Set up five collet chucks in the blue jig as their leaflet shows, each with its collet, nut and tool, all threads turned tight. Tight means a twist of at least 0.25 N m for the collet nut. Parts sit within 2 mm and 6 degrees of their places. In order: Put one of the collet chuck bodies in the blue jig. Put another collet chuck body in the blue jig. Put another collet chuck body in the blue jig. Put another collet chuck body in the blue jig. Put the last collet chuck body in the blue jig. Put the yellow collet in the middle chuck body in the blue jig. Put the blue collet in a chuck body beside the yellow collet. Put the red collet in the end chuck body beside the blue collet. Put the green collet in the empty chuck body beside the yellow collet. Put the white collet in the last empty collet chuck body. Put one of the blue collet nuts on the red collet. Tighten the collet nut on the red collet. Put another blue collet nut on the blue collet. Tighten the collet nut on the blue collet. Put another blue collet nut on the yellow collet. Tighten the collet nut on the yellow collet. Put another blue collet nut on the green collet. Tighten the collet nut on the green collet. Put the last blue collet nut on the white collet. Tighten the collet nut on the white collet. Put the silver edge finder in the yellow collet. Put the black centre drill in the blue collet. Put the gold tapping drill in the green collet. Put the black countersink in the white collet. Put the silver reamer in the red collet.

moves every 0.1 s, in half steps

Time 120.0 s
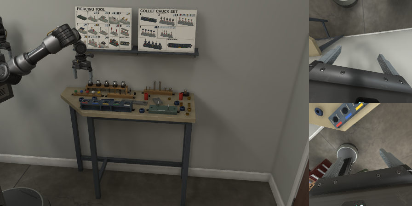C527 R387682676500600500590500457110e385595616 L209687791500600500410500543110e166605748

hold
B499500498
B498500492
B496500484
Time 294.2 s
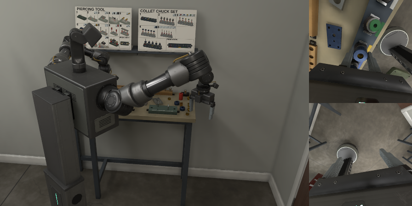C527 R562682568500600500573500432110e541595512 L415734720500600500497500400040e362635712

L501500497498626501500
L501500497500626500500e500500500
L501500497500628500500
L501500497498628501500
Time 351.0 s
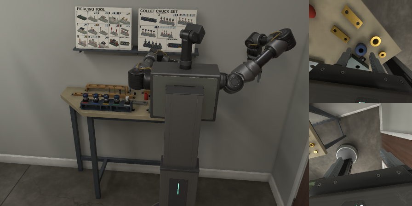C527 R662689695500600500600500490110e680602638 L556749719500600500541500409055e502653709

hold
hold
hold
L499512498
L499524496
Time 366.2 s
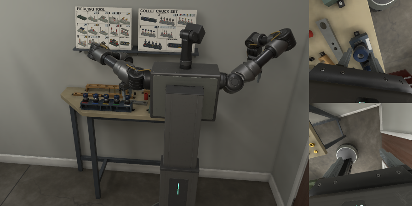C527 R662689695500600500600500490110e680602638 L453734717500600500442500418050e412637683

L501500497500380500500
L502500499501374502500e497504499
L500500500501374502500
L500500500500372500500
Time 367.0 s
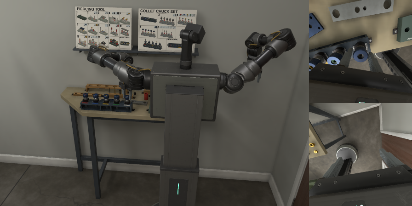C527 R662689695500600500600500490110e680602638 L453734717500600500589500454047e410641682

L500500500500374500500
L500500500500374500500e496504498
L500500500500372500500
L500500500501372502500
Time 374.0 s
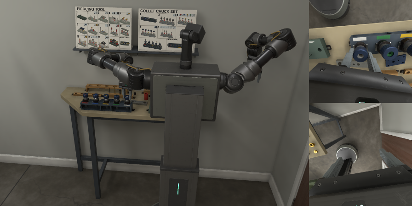C527 R663689695500600500600500490110e680602638 L453735717500600500408500539040e409644682

hold
L500500500500546500500
L500500500500592500500e504494502
L500500500500620500500
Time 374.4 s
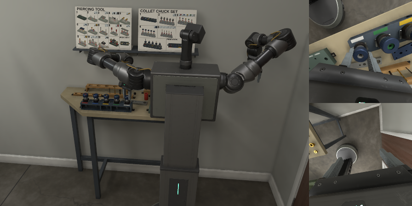C527 R663689695500600500600500490110e680602638 L453735717500600500429500570040e410644682

L500500500500622500500
L500500500500622500500e503490501
L500500500498622501500
L500500500498624501500
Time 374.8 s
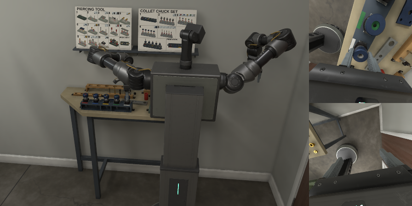C527 R663689695500600500600500490110e680602638 L453735717500600500503500600040e410642682

L500500500500622500500e504494502
L499500498499622498500
L499500498500622500500
L500500500498622501500e504486502
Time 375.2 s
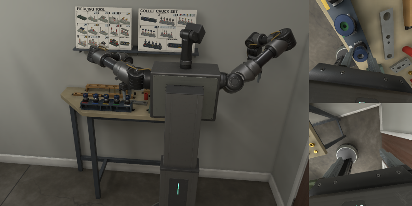C527 R662689695500600500600500490110e680602638 L453735717500600500568500573040e410641682

L500500500498622501500
L500500500498620501500
L500500500500620500500
L500500500500622500500e504490502
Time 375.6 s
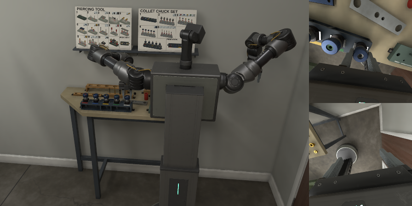C527 R663689695500600500600500490110e680602638 L453735717500600500600500500040e411639682

L500500500500622500500
L500500500500622500500
L500500500498622501500e497506499
L500500500500624500500
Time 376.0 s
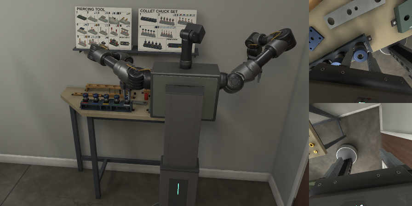C527 R663689695500600500600500490110e680602638 L453735717500600500560500420040e411638682

L500500500500622500500
L500500500500620500500
L500500500500618500500e508488504
L500500500500596500500
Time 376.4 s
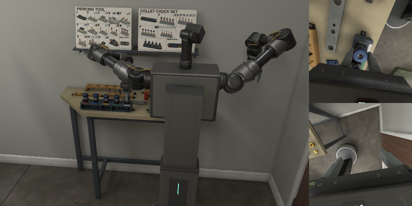C527 R662689695500600500600500490110e680602638 L453735717500600500485500401040e411638683

L500500500500568500500
L500500500500536500500
hold
hold
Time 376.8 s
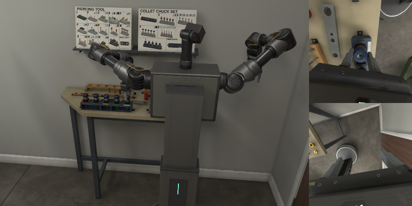C527 R663689695500600500600500490110e680602638 L454735717500600500465500406040e412637683

hold
L499500498500504500512
hold
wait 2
L500500500
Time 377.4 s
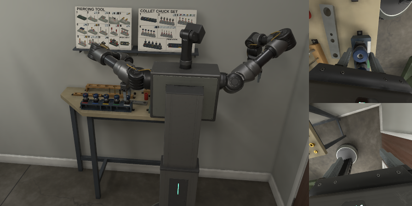C527 R662689695500600500600500490110e680602638 L453735716500600500463500407052e412637683

hold
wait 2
L500480500500498500500
L499460503500494500472
L501450512504484499500
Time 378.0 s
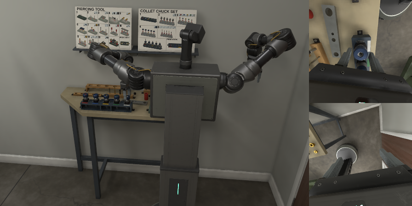C527 R662689695500600500600500490110e680602638 L453732717500600500465500406052e411635682

L501456526507472500500
L501470548512454497500
L500484565516434492500
L499498585522414486500e499512503
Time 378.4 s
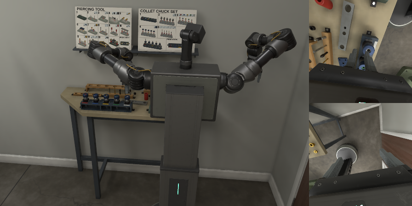C527 R663689695500600500600500490110e680602638 L453725725501600507493507401024e411634681

L499506599524400479500e503518508
L499508609524394472500
L501510610522394464500
L501510603519400461500
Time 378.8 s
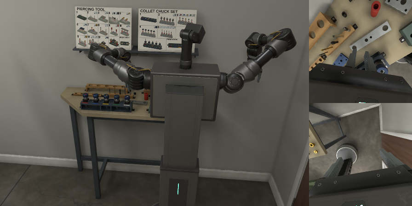C527 R663689695500600500600500490110e680602638 L453726745507597525560516421024e412638683

L501512595515410458500
L502516578512428463500
L501524559508450473500
L505528540506474484500
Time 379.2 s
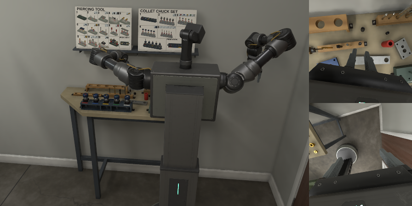C527 R662689695500600500600500490110e680602638 L453730761514592538592502462024e413646685

L507528524
L505520511
L502510503501500502500
L500500500
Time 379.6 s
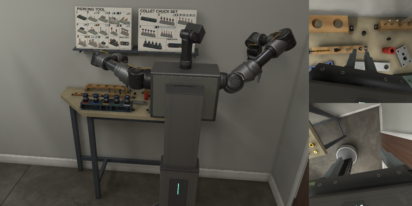C527 R663689695500600500600500490110e680602638 L454734764515591540594500466024e414649687

hold
hold
hold
L503516508
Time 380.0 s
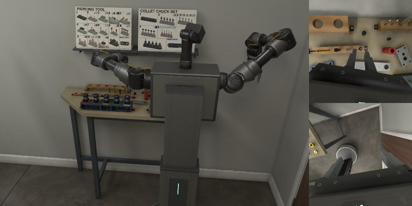C527 R663689695500600500600500490110e680602638 L454734764514591540594500466024e414649687

L507532514
L509546518
L508546519499500498500e522522519
L506540516e519518518
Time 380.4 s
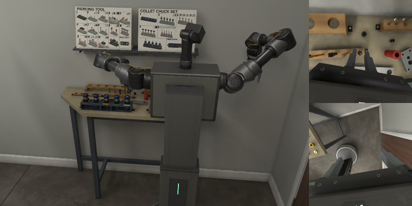C527 R663689695500600500600500490110e680602638 L456742768515591539594499465024e418653690

L503528512
L502514506
L501506502
L500500500
L500500500500500500476
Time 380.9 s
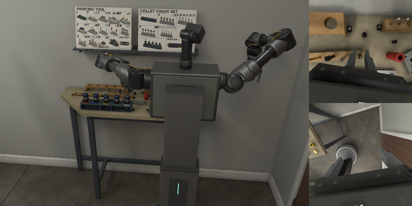C527 R663689695500600500600500490110e680602638 L456745769515591539594499465024e420655692

hold
hold
hold
hold
